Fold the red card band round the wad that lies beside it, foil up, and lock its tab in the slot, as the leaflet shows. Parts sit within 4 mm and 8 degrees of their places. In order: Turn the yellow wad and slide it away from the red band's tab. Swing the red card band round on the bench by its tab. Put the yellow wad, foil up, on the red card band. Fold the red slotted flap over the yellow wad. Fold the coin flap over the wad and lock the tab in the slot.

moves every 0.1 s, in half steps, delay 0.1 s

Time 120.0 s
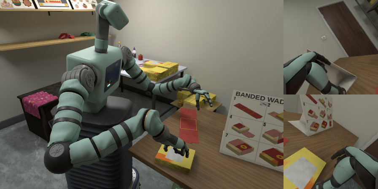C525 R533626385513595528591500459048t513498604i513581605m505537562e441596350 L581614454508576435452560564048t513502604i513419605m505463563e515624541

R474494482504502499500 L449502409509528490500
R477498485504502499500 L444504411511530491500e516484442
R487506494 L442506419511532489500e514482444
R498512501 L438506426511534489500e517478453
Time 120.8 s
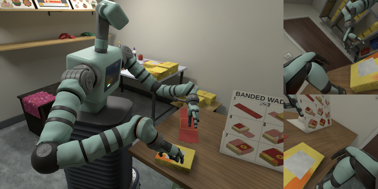C525 R529630382514594531591500458048t513498604i513581605m505537562e432596350 L556619420494586449499551586048t513502604i513419605m505463563e524616521

R501516504 L445510474511532491500e523468477
R500514506 L453514481511530491500e517472478
R500514506 L468530487508518494500e508486486
R500514506 L486544490502506499500e494504490
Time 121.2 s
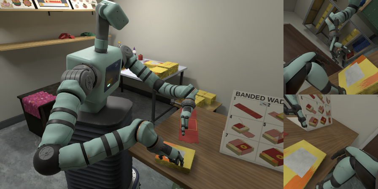C525 R529634383514594531591500458048t513498604i513581605m505537562e432599351 L545623414490591459523542588048t513502604i513419605m505463563e528609517

R500516506 L494552492
R500514506 L493548494
R499506504 L495528496
hold
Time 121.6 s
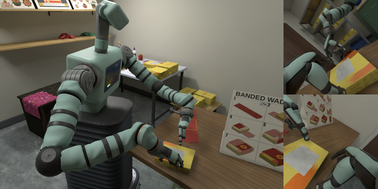C525 R529638384514594531591500458048t513498604i513581605m505537562e432602352 L544634412489591460524542588048t513502604i513419605m505463563e526612515

hold
hold
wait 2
R499496504 L498494506
hold
